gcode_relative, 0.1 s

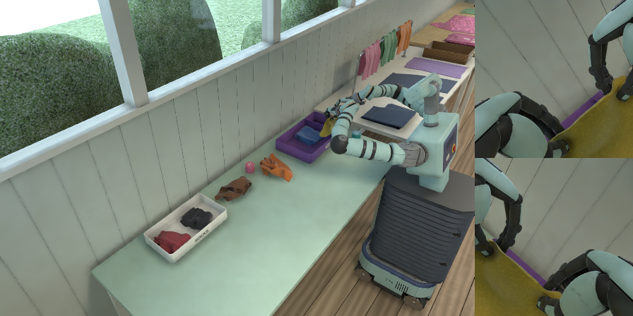R 576 -41 233, 24 27 -93, 96 11 28, 5, tips 16 34 103, 18 51 105, 3 52 105. L 579 54 233, 24 -27 -93, -96 10 -27, 6, tips 13 -34 103, 18 -51 105, 4 -54 105. Base. Camera -180 1707 1267, 54 -60 -59, -76 -64 -5

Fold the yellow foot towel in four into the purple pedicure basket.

T1 G91 G1 X0.0 Y0.0 Z0.0 A0.0 B0.0 C0.0 S0.0
T2 G91 G1 X0.0 Y0.0 Z0.0 A0.0 B0.0 C0.0 S0.0
